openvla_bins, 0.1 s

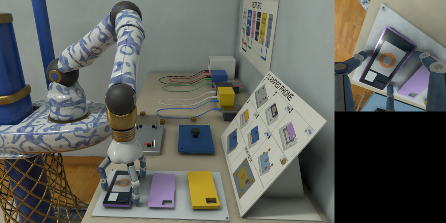R -109 203 770, 1 93 38, 100 1 -6, 112, tips 0 -64 147, 55 32 147, -55 32 147. Base. Camera 505, -1 -92 -38

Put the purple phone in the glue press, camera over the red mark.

128 128 128 128 128 128 176 128 132 128 124 126 128 132 126 128 128 128 128
